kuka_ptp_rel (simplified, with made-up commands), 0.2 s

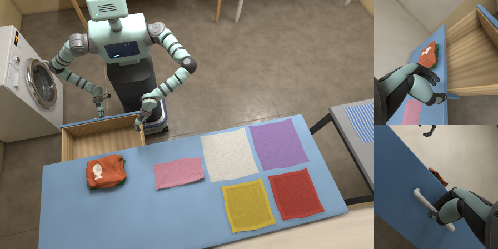R joints -7 54 -57 112 -59 -67 137, 311 -258 707, 61 1 -79, 79 0 61, 0, tips 13 33 103, 17 46 105, 4 45 105. L joints 91 47 -87 97 87 -46 33, 537 26 922, 4 3 -100, -58 82 0, 29, tips 13 -19 104, 18 -61 105, 4 -61 105. Torso joints 238. Base. Camera 1148 167 2147, -42 9 -90, 21 98 0

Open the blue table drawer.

R: PTP_REL {A1 -0.64, A2 0.06, A3 -0.08, A4 0.20, A5 -0.57, A6 -0.29, A7 0.31}
L: GRIP(29.3)
